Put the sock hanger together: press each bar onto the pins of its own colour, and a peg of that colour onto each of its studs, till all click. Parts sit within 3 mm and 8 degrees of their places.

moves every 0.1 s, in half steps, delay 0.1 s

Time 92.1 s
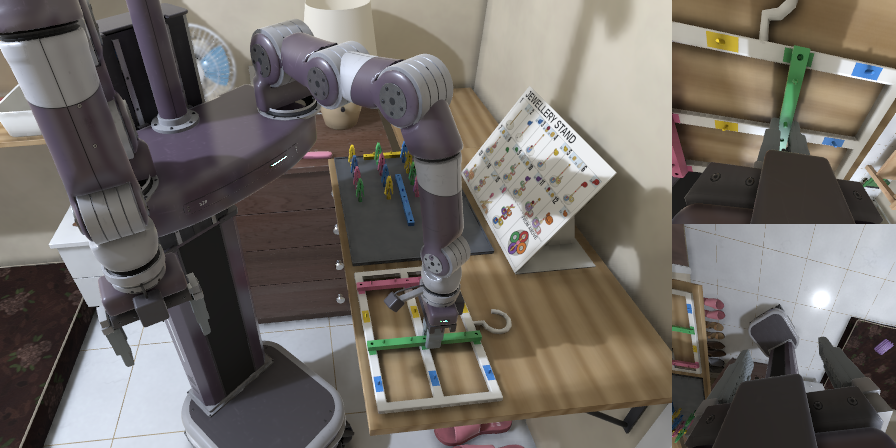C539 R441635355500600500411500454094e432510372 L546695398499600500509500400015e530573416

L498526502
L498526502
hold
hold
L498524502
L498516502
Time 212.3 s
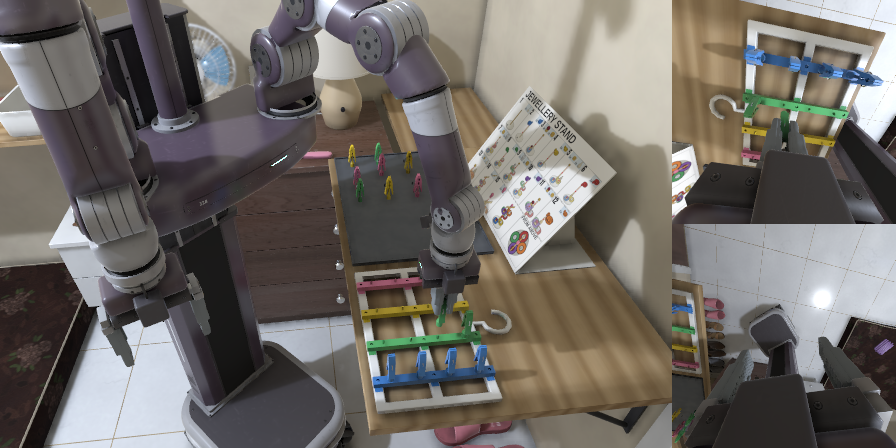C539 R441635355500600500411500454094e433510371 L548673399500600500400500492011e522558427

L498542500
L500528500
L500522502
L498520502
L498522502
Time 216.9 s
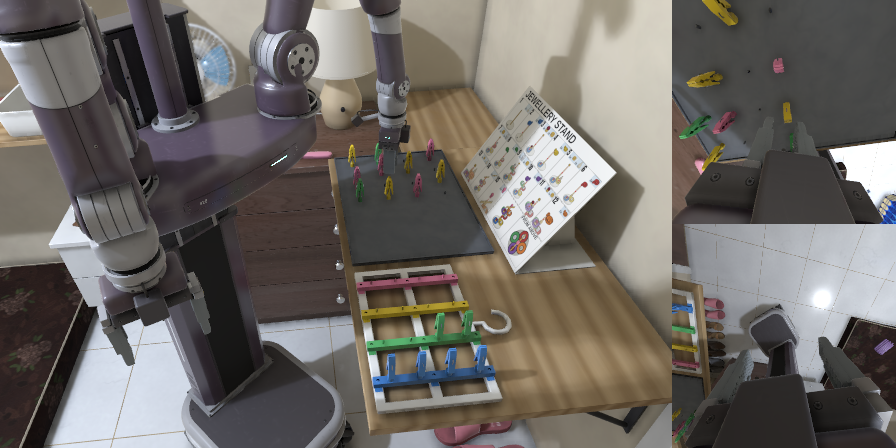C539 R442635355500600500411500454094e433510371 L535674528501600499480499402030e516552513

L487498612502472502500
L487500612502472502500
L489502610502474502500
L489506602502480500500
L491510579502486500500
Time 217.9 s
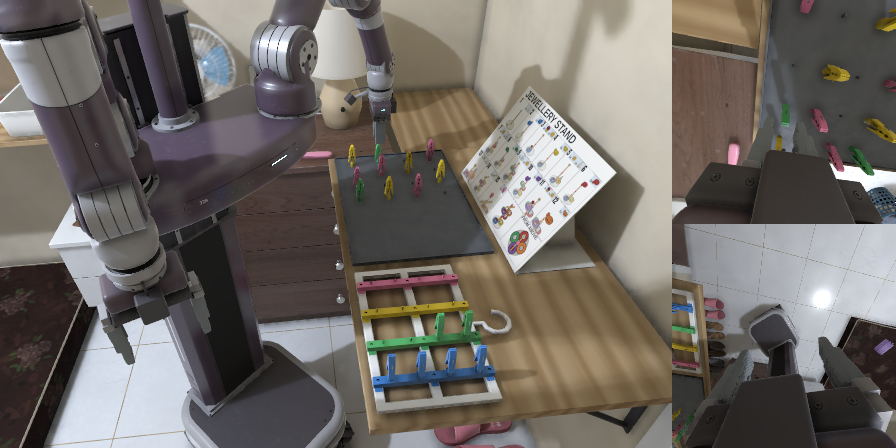C539 R442635355500600500411500454094e433510371 L531677566500600500508500400030e511563531

hold
hold
L499498496
hold
L499498496
hold
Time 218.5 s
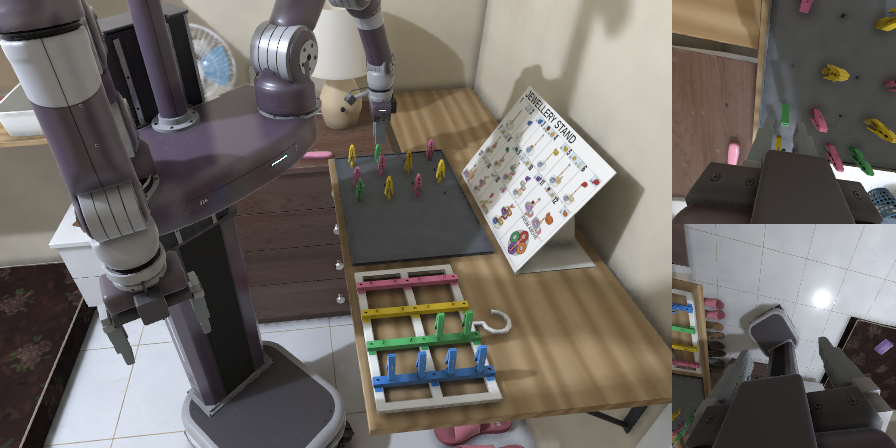C539 R442635355500600500411500454094e433510371 L531677565500600500508500400030e511563531

L500498498500498500500
hold
L500506498500500500500
L499518496500502500500
L499530496
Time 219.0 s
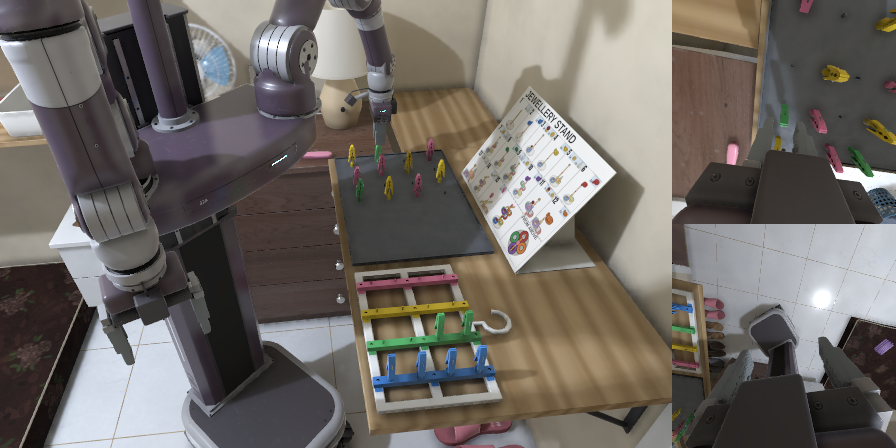C539 R442635355500600500411500454094e433510371 L531678565500600500509500400030e511564531

L500536498502502500500
L500534498
L498524498
L498512498
L498504498
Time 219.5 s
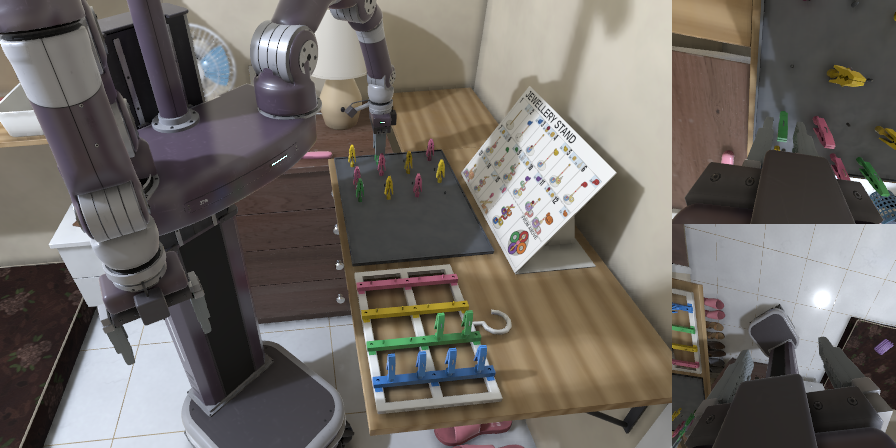C539 R442635355500600500411500454094e433510371 L531687565500600500507500400030e512571532

L500500498
hold
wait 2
L498498500500500500470
hold
hold
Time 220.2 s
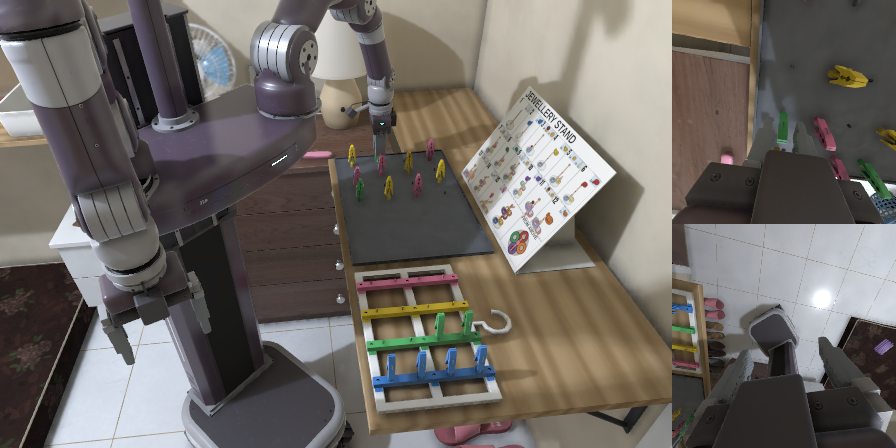C539 R442635355500600500411500454094e433510371 L531687565500600500507500400011e512571532

hold
L500498498
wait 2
L498480498
L500460498
L499436494
L499420486
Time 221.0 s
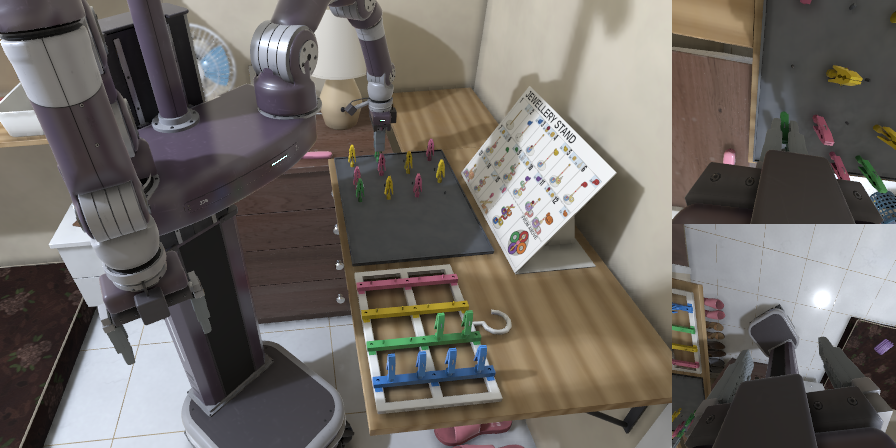C539 R442635355500600500411500454094e433510371 L531682565500600501507501400011e512565531

L504410467498506500500
L509414443498512500500
L514438414498518500500
L516468395498524500500
L518492384498528500500
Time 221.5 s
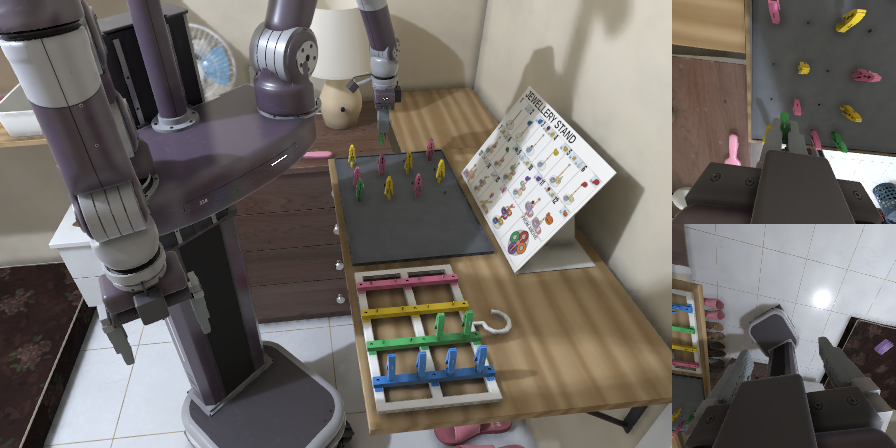C539 R441635355500600500411500454094e433510371 L534663551500600501498501400011e512546518

L518502382498530500500
L516506383498532500500
L514508381498534500500
L512508382498534500500
L509508380498536498500
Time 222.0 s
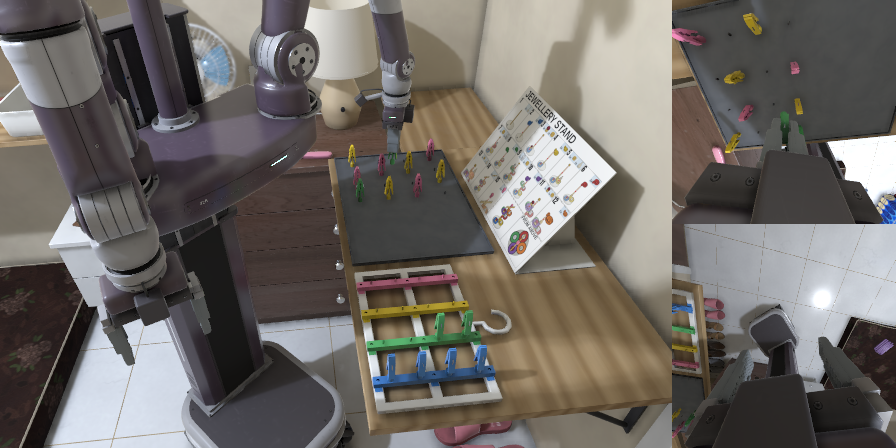C539 R442635355500600500411500454094e433510371 L538664521500600501471501404011e517542502

L507508380498538498500
L507508380498538500500
L506508383498538500500
L503506381496540499500
Re500500498 L501506382496538499500e506506424
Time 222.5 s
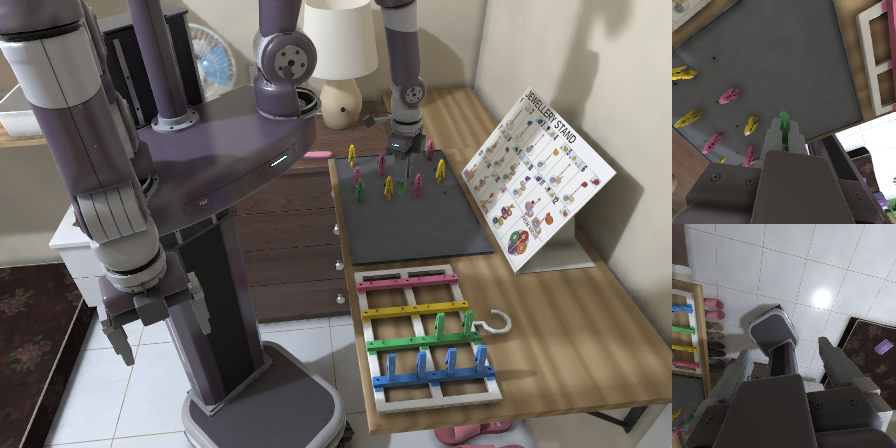C539 R442635355500600500411500454094e433510371 L540666494500600502444501417011e521542488

L499508380498538500500
L499508380498540500500
L497508380496540501500
L495508381496538501500
L493508381498536500500
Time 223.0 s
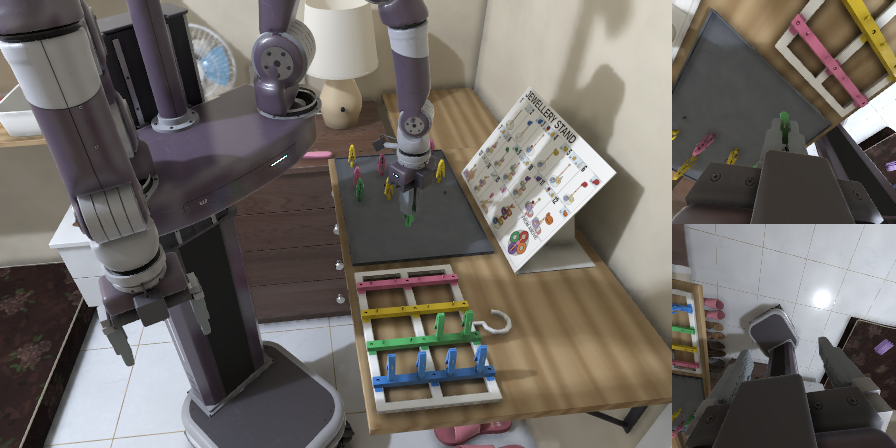C539 R442635355500600500411500454094e433510370 L541668461500600501417501444011e522544463

L491506381498536500500
L489506382498534500500
L488506384496532501500
L487508382496532501500
L485508381498530500500
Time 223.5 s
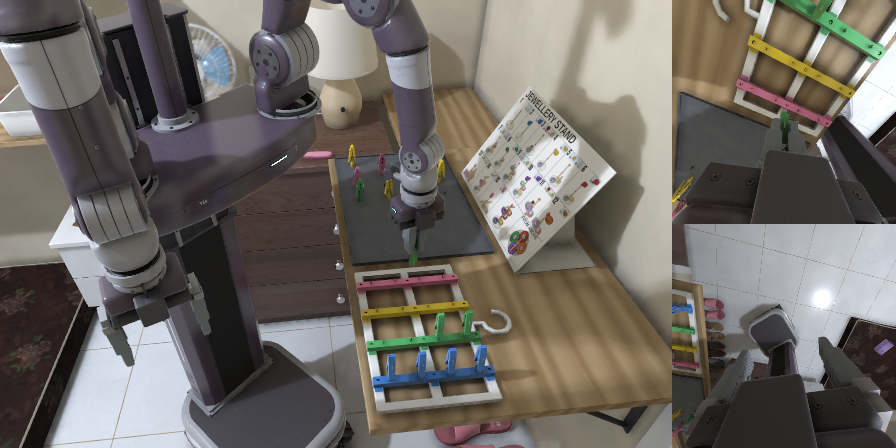C539 R442635354500600500411500454094e433510370 L539670431500600501404501472011e518549444

L483506383498526500500
L482506387498522500500
L485506393496518501500
L488506415
L491504441
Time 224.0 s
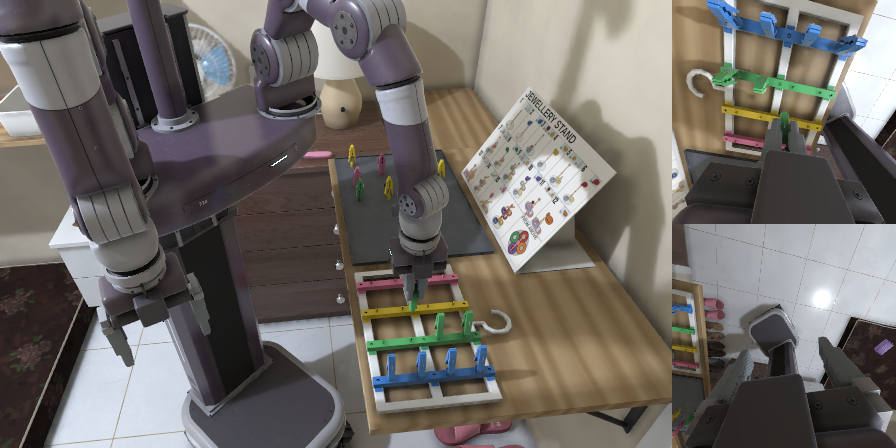C539 R441635354500600500411500454094e433510371 L536672402500600501400500491011e514555429

L494502471
hold
L500498500
hold
hold
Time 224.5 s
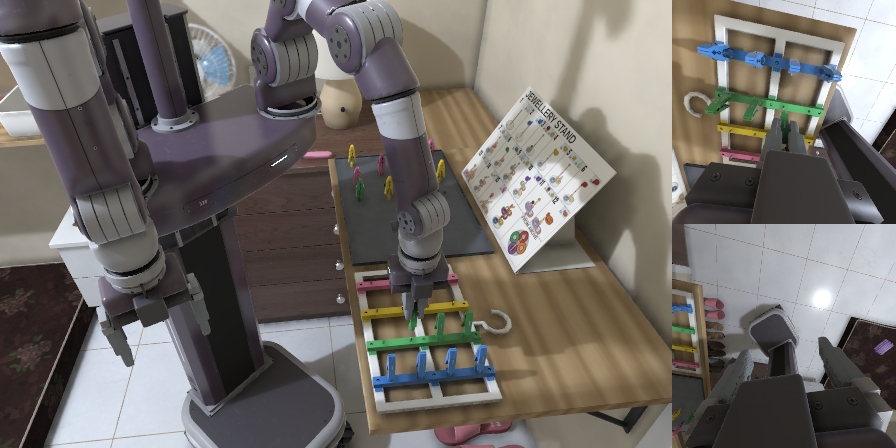C539 R441635354500600500411500454094e433510371 L535673397500600500400500491011e513556427

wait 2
L498498502
hold
L497498505
hold
L499498504
hold
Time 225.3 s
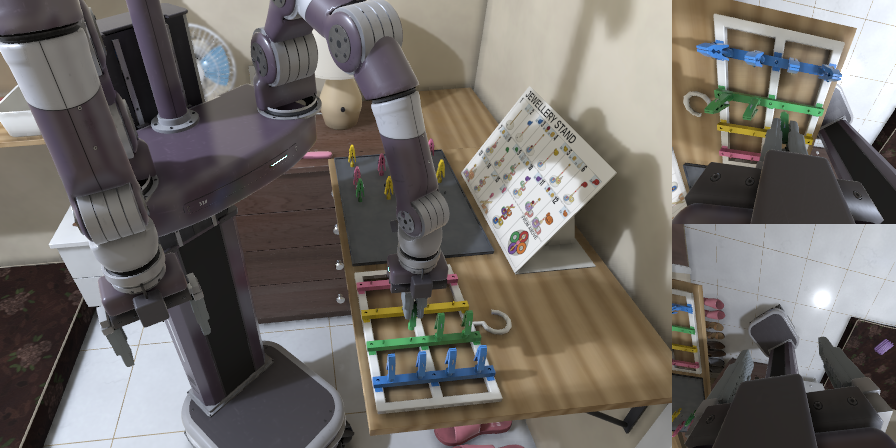C539 R441635354500600500411500454094e433510370 L535673397500600500400500491011e513556427

hold
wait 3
Re500500498 L500520502e500524500
L500540502
L499542504
L500530502
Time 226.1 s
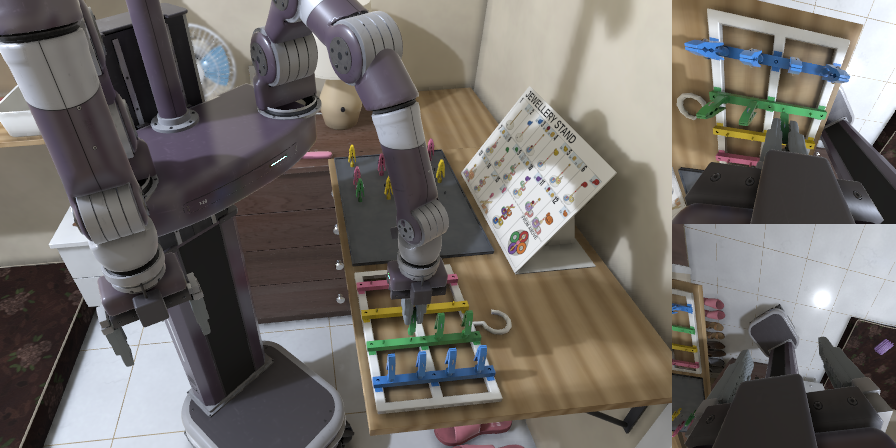C539 R441635354500600500411500454094e433510370 L535679397500600500400500491011e513562426

L500522502
L498520502
L498522502
L498526502
hold
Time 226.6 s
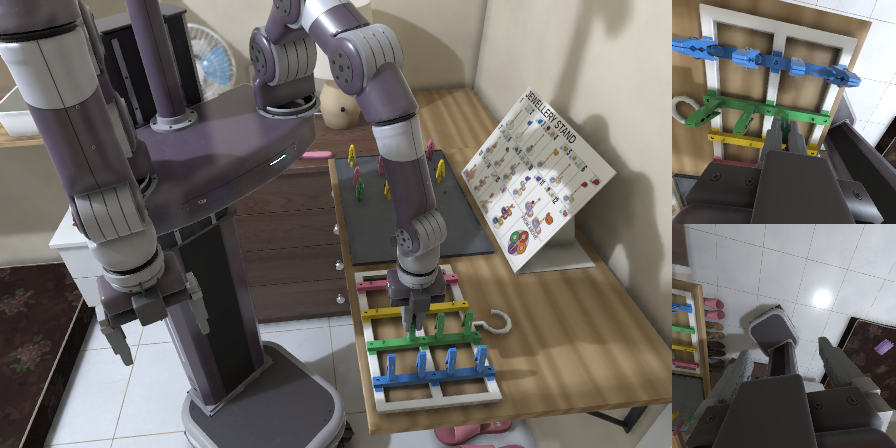C539 R441635355500600500411500454094e433510370 L535682397500600500400500491011e514565425

L499516504
L499508504
L499502504
L499500504
hold
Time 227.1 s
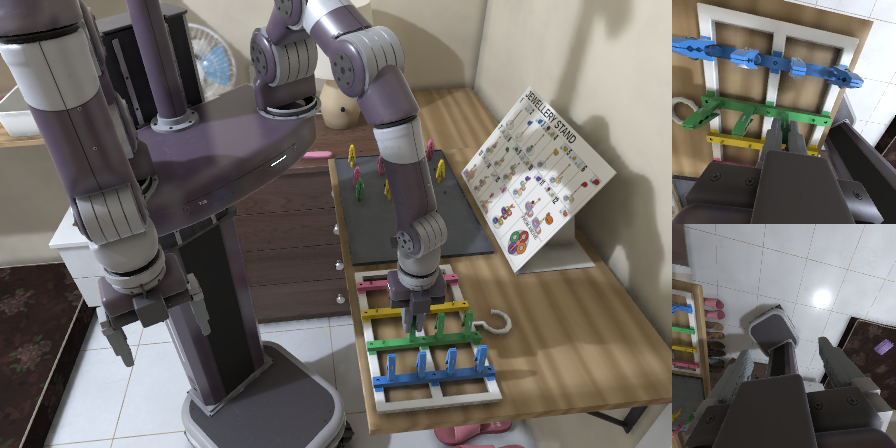C539 R441635354500600500411500454094e433510370 L535682397500600500400500491011e514565425

hold
L499500504500500500519
hold
L498498502
hold
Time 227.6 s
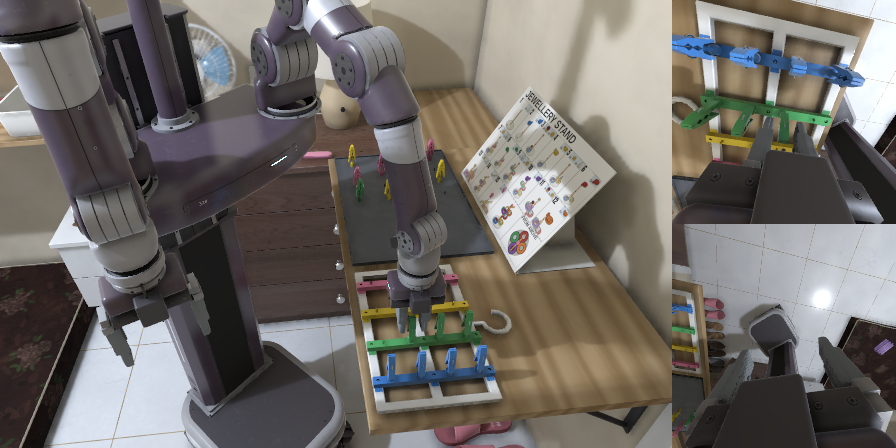C539 R442635354500600500411500454094e433510370 L535683397500600500400500491030e514565426

hold
hold
L500494502
L500476502
L501454506
L509434525500498500500
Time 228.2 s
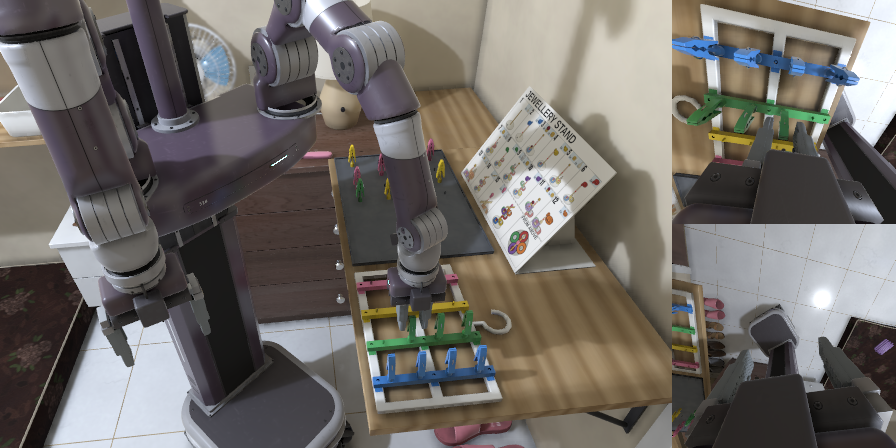C539 R442635354500600500411500454094e433510370 L535679397500600500400500491030e514564426

L520430549500492500500
L533452577502482500500
L541478596502474500500
L543498604502468502500
L543504606500464500500
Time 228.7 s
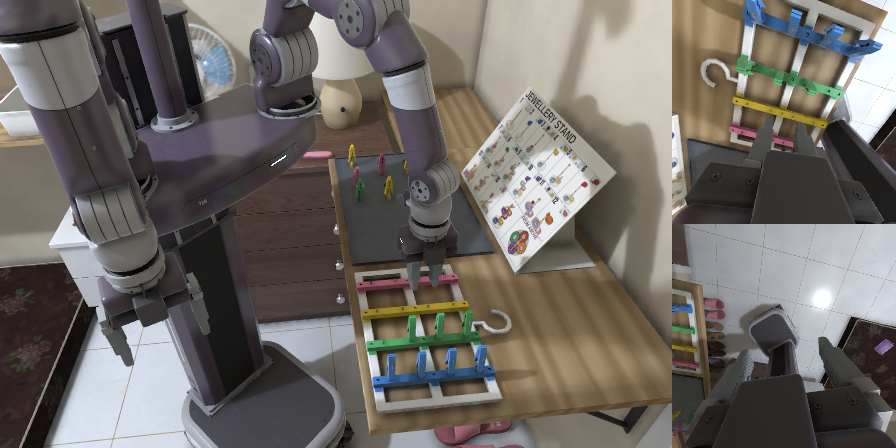C539 R441635355500600500411500454094e433510370 L543668416500600500403500474030e518550439

L537508605500464500500
L530508604502462500500
L521508600502462500500
L519506598502462500500
L513506597502462500500
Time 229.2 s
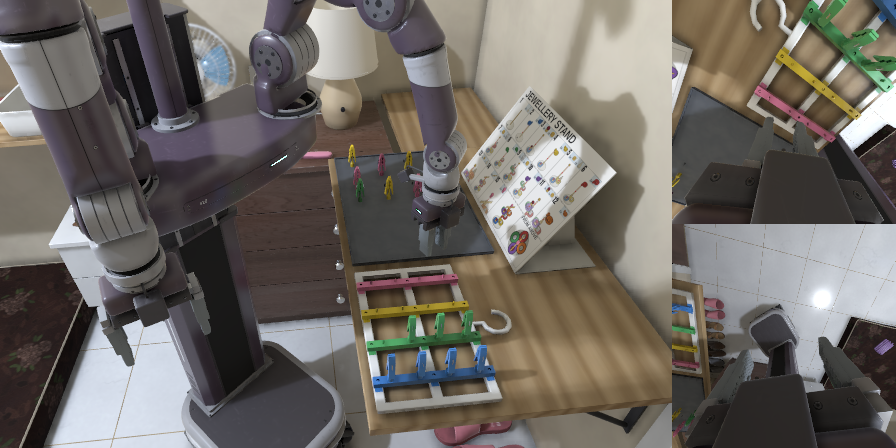C539 R442635355500600500411500454094e433510370 L551670442499600499417499444030e525549454

L508508596502462500500
L500508594502462500500
L494508593502460500500
L485508592502460500500e499502557
L481508591502462500500e495502558
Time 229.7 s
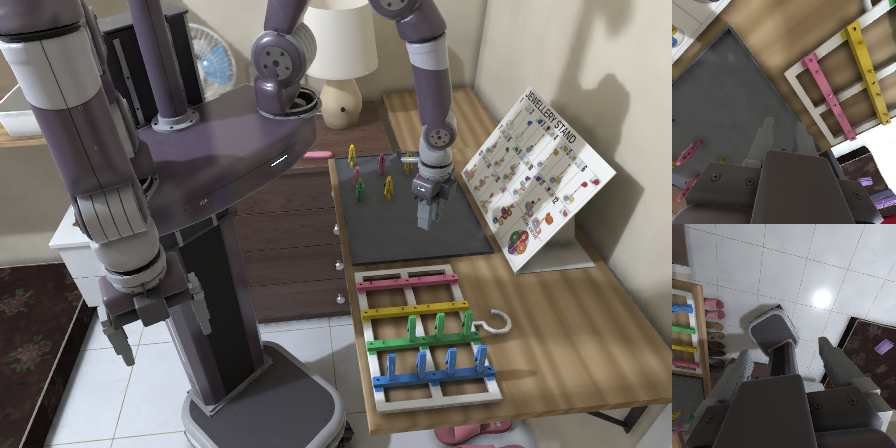C539 R442635355500600500411500454094e433510371 L551672465500600499441499419030e528549469

L473506591502462500500e493500558
L467506592502462500500e491498559
L458508590502462500500e487500560
L452508587502462500500e482502563
L441508587502462500500e476502564
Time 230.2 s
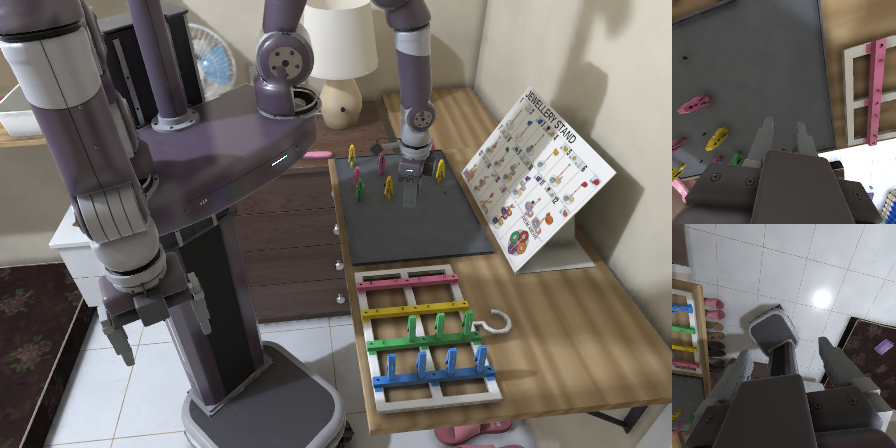C539 R442635355500600500411500454094e433510370 L542674488500600499471499404030e525549485

L431508587502462500500e468504567
L425508586502464500500e460504569
L423508586500466502500e457504572
L425508584500468502500e460504579
Re501502504 L428506579500474500500
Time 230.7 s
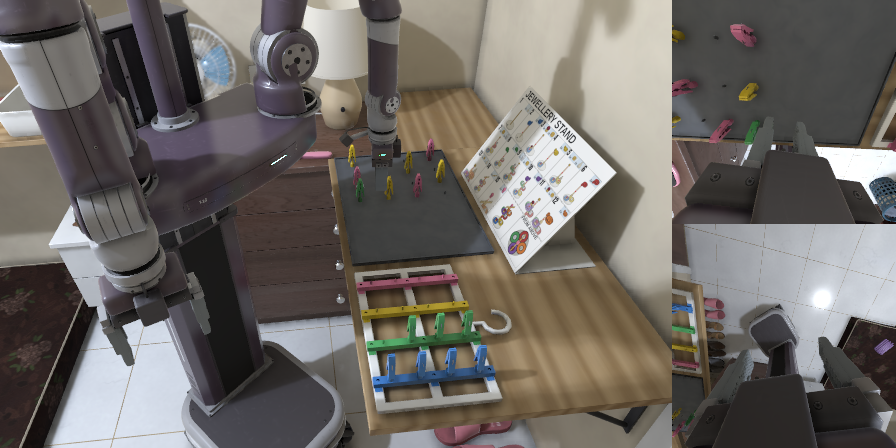C539 R441635355500600500411500454094e433510370 L524676509500600500502500400030e517550504

L445504562500484500500
L462502544
L482498524
L494498509
hold
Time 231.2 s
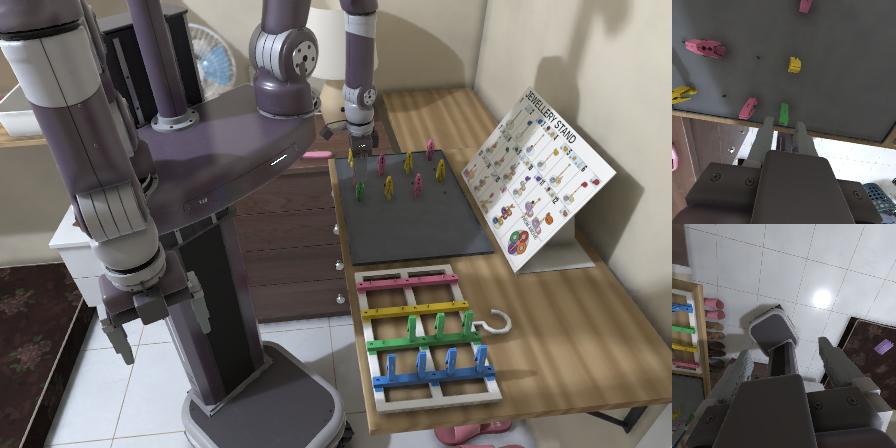C539 R441635355500600500411500454094e433510370 L515677518500600500509500400030e511551513

hold
hold
hold
L500500500
hold
hold
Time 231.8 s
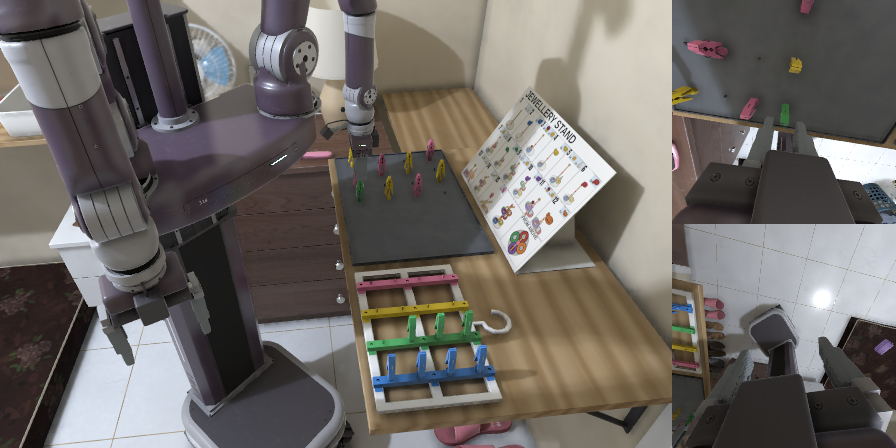C539 R441635355500600500411500454094e433510370 L515677519500600500509500400030e510551512

hold
L500512498500496500500
L500524498500492500500
L498534498500492500500
L498536498
L500530500
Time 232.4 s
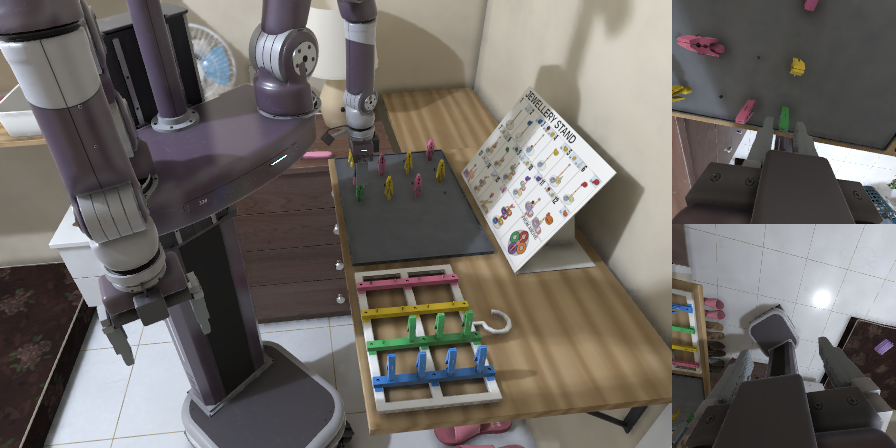C539 R441635355500600500411500454094e433510370 L515683518500600500513500401030e510557512

L500520500
L498510498
hold
hold
hold
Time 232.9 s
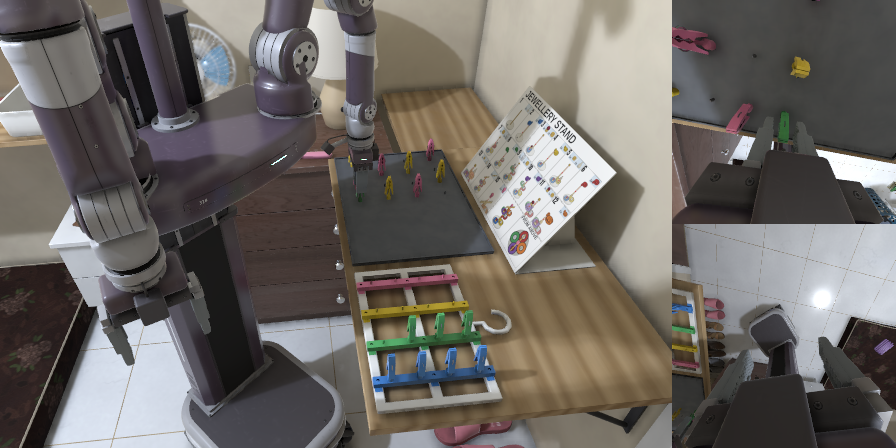C539 R441635355500600500411500454094e433510370 L515687518500600500513500401030e510560512

hold
L500500500500498500470
hold
hold
hold
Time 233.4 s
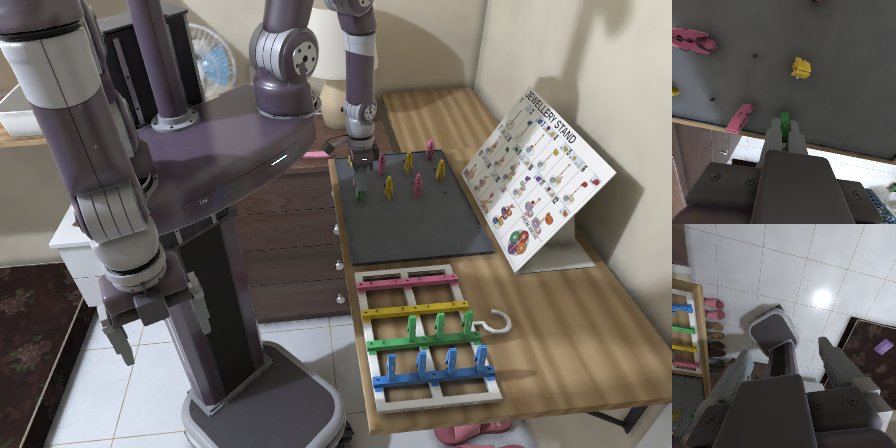C539 R441635355500600500411500454094e433510370 L515687518500600500514500401011e510561512

hold
hold
L500480500
L504464497
L522460477500504500500
Re500500498 L544466453500510500500e542468465
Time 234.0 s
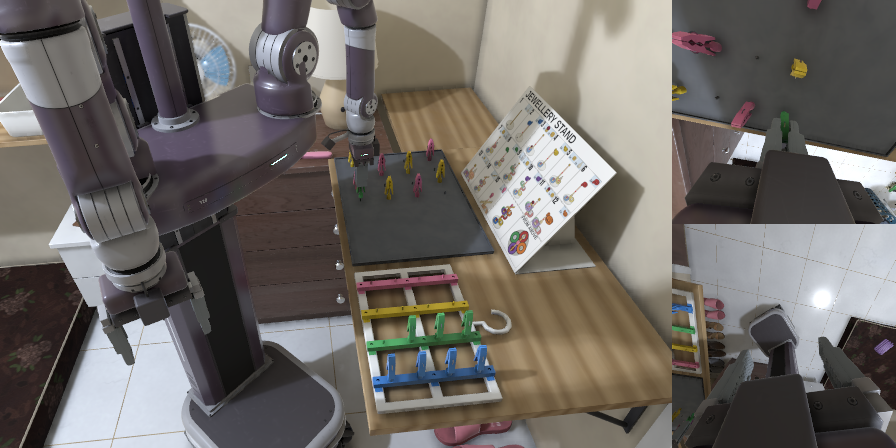C539 R441635355500600500411500454094e433510370 L517681517500600500514500401011e510555509

L564476433500518500500e560476452
Re502498498 L576484420500524500500e577482446
Re500500502 L581490413500530500500e582488437
Re499500504 L581492413500534500500e578492432
Re498502502 L581492415500538500500e569494425
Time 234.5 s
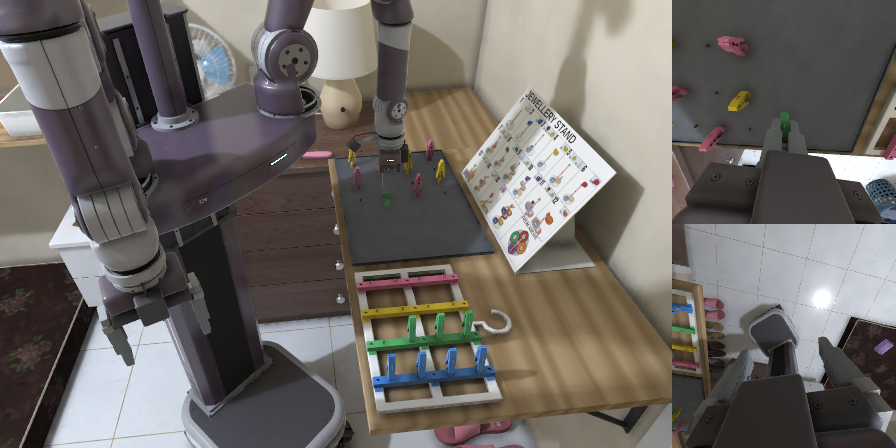C539 R442635355500600500411500454094e433510370 L536677497500600500491500400011e529551494

Re500500502 L581490413500538500500e558494423
L575490412500540498500e541496419
L568490409500540498500
L561490407500540498500
L555490404500540498500
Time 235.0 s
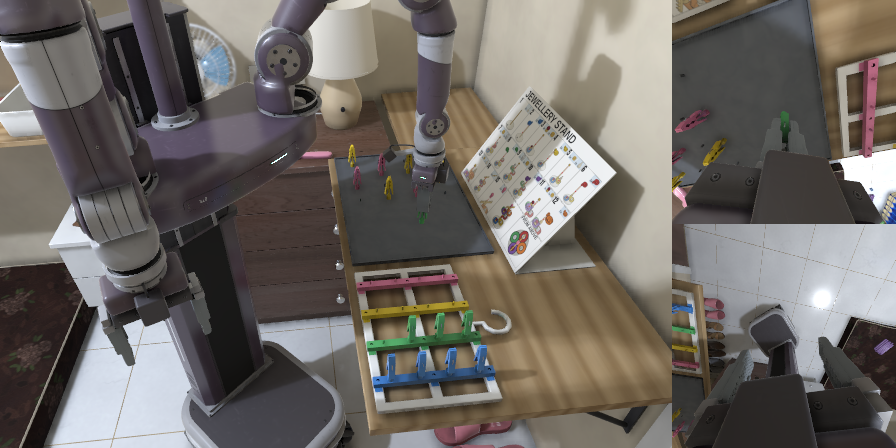C539 R442635355500600500411500454094e433510370 L553675477500600500461500408011e539550478

L540490401500540500500
L527490399498540500500
L508492396498542500500
L490492396498542500500
L470490400498540498500
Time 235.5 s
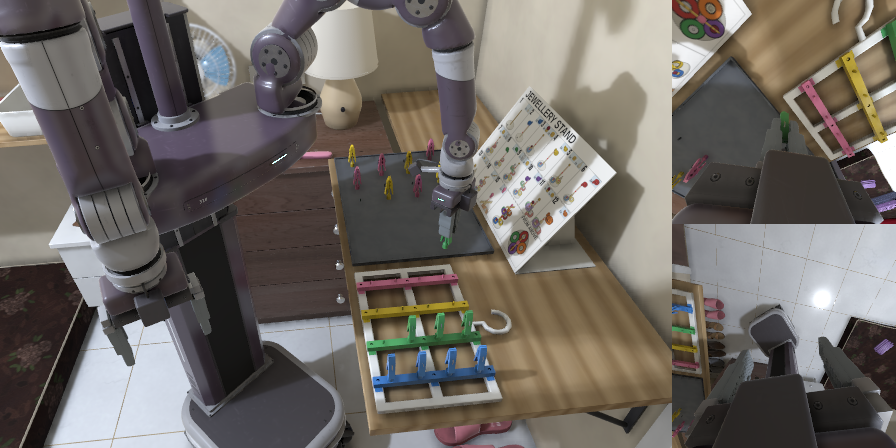C539 R442635355500600500411500454094e433510370 L561673452500600501431501428011e539550459

L451490404498540500500
L435492409498540500500
L428492410498540500500
L426494411498540500500
L423494409498540502500
